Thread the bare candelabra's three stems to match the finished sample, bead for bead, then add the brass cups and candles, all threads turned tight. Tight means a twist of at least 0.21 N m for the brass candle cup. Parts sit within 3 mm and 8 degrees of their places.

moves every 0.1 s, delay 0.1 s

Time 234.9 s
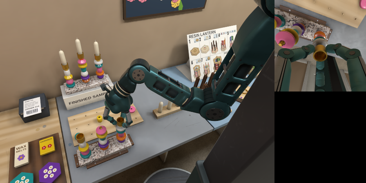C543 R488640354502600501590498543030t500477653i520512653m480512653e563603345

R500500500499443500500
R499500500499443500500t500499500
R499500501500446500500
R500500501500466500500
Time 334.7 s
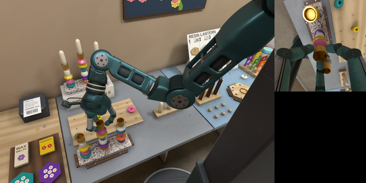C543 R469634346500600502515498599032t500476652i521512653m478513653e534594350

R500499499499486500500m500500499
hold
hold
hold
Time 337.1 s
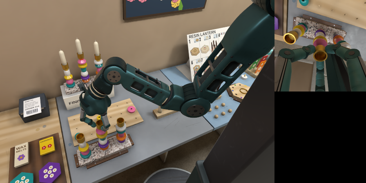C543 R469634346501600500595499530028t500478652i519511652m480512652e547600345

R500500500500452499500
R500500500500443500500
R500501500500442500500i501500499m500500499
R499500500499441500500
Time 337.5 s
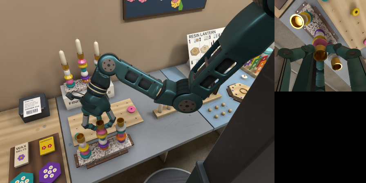C543 R470634346501600502543498590030t500477652i520512652m479512652e540597349

R499499500499445500500m501500500
R499499500499465500500
Rt500499500
R501500500500498499500
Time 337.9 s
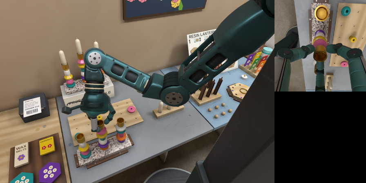C543 R469634345500600501503499600031t500477652i520512652m479512652e532593351

hold
R500500500
Rt500503500i499500501m502499500
R499500501500502500500t500505500i497499501m504498500
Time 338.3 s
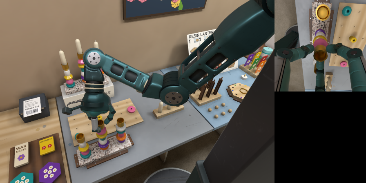C543 R469634346500600501503499600030t500476652i520512652m480512652e532593351

R500500501500504500500t500505500
R500500500500507501500t500501500i496498500m499500500
R500500500500513501500t500502499i499499499m501499499
R500501500500531500500t500506497i494496497m507496497
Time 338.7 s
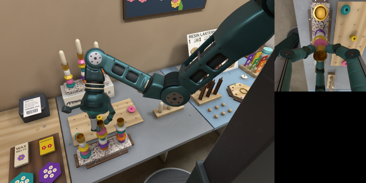C543 R469634346500600501514499599028t500478653i519511653m480512653e534594351

R500501501500548499500t500511496i489494495m514492494
R501500500500557500500i489494495m514492494
R501500500501559501500t500511495i488493494m515491493
R501500500501558500500t500512495i487493493m516491492
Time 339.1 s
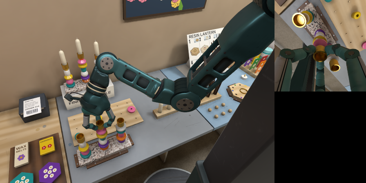C543 R469634346501600501585499553025t500480652i517510652m481511652e544598347

R500500500500555500500i486492493
R500500499500535501500
Rm516490492
hold
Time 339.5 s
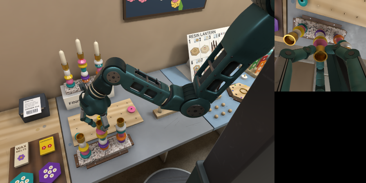C543 R469634346501600500599499515024t500480652i518510652m481511652e548600345

R500500499500500500500
Rt500508496i490495495m512493494
hold
Rt500507497i492496496m510494496
R500500499500498500500t500503499i497498499m503498499
R500500500500496500500t500499500i500500501m499500500
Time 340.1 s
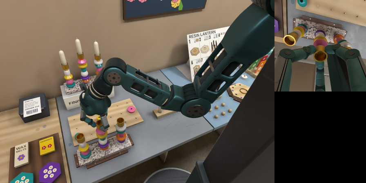C543 R469634346500600500599500515025t500480652i518510652m481511652e548600345

R500500500500493500500i501500500m499501500
R500500499500487500500t500498500i501501500m499501500
R500500500500470499500t500498500i502501499m498501500
R500500500500452499500t500498500
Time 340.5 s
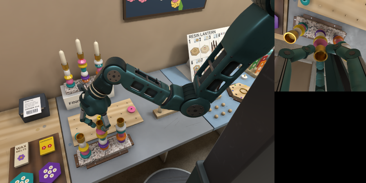C543 R469634345501600500595499530029t500478653i520512653m480512653e546599346

R499500501500443500500m499500500
R500500501500441500500t500499500
R500500501500441500500t500499500
R499500500499445500500
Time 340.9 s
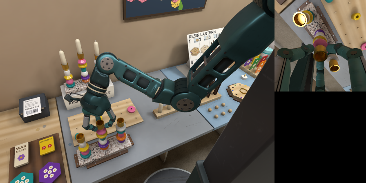C543 R469634346500600502533498594032t500476653i521512652m478513653e537596350

R499499499499466500500
R500499500499487500500
R501500500500498499500
hold
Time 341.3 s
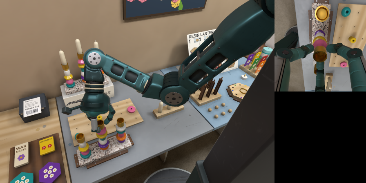C543 R469634346500600500502500600033t500475653i521512652m478513653e532593351

hold
R500500500500502500500t500503500i499499501m503498500
R499500500500504500500t500505500i497498501m505497500
R500500500500507500500t500505500
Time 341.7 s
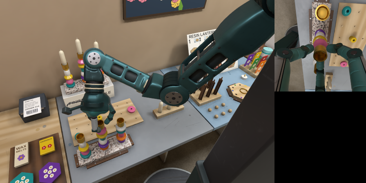C543 R469634346500600501505499600029t500478653i520512653m480512653e533593351

R500500501500513500500t500505500i495497500m501499500
R500500501500531500500t500500499i494497500m501500499
R500501500501548500500t500506497i494496497m508495496
R501501500501557500500t500510495i490494494m514492493
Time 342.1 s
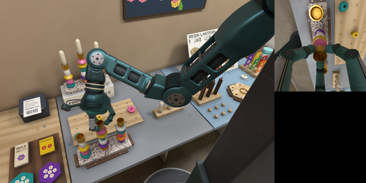C543 R469634346501600501545499589027t500479653i517510654m480512653e538596349

R501500500500559501500t500514494i485492491m519489491
R501500499500559501500
R500500499500555501500m517490491
R500499499500535501500
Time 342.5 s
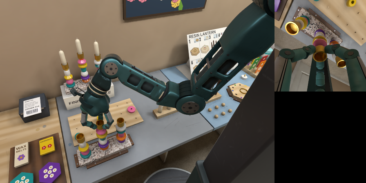C543 R469634346502600500597499526024t500480652i517510652m481511653e547600345

hold
R499500499501502500500
hold
hold
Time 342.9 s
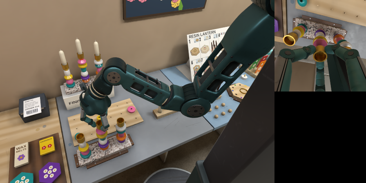C543 R469634346501600500599499514024t500480652i517510653m481511653e548600345

R500499499500498500500t500510496i489493494m513492494
R500499499500496500500t500503499i496498498m504497498
R500500499500493500500t500499500i501500500m499500500
R500500499500487500500t500499500m499501500
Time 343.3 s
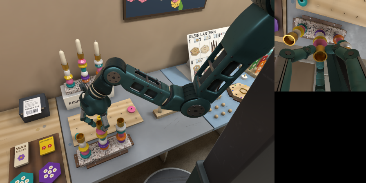C543 R469634346501600500598499518026t500479653i518510653m481511653e548600345

R500500499500469500500t500498500i501501500m499501500
R500500500500452500500t500498500i501501500m498501500
R499500501500443500500t500498500
R499500501500441500500i501501499
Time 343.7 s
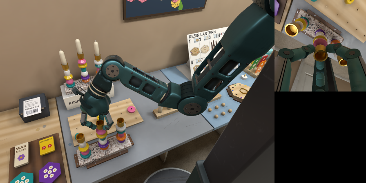C543 R469634346501600501570499572031t500477653i520512653m479512653e543598348

R499499500500441500500
R500499500500445500500
R500499500499465499500
R500500500499487499500m500500499
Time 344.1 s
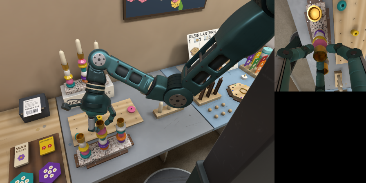C543 R469634346500600501504499600033t500476653i521512652m478513653e533593351

hold
hold
R500500500500502500500t500504500i498499500m503498500
R500500500500504500500t500506500i496498500m504498500
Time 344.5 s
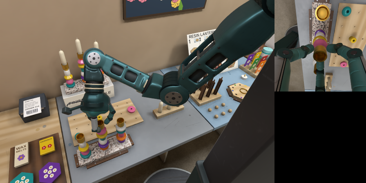C543 R469634346500600500503500600032t500476653i521512652m478512652e532593351

R500500500500507500500
R500500500501513500500t500501499i496498500m499500500
R500500501501531500500t500503499i499499500m502499499
R500500501500548500500t500508497i494496497m508495497
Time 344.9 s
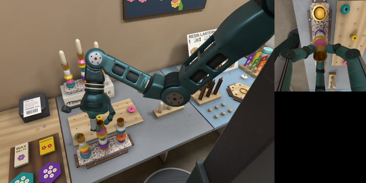C543 R469634346500600501519499598028t500479653i518511653m479512653e536595350

R501500500500557500500t500512495i489494494m514492494
R501500500500559501500t500515494i486492492m517490492
R501500500500559501500m515491492
R501500500500555501500
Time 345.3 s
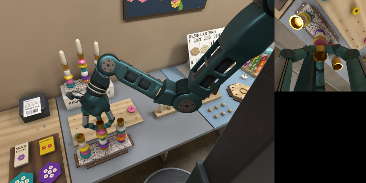C543 R469634346501600500585499553024t500480653i517510652m481511652e546599346

R500500499501535501500t500513494
hold
hold
R500499500500500500500
